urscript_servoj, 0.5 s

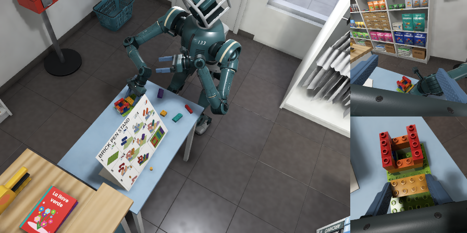R joints 63 28 -70 101 -148 87 68, 565 -101 37, 62 -5 -79, -6 -100 1, 62. L joints 62 28 -26 129 -122 74 7, 446 32 363, 63 -75 -20, -77 -56 -31, 110. Torso joints 280. Base. Camera 1188 724 1447, -43 -33 -84, -66 75 5
servoj([1.0971, 0.4868, -1.2181, 1.7701, -2.5880, 1.5228, 1.1890]) # right
rq_move(110) # right
servoj([1.0862, 0.4840, -0.4583, 2.2541, -2.1285, 1.2969, 0.1135]) # left
rq_move(0) # left
set_torso([0.280])
set_base([0.000, 0.000, 0.0000])

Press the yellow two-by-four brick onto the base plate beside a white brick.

servoj([1.0922, 0.4886, -1.2207, 1.7688, -2.5929, 1.5155, 1.1899]) # right
rq_move(130) # right
set_base([0.000, 0.000, 0.0004])
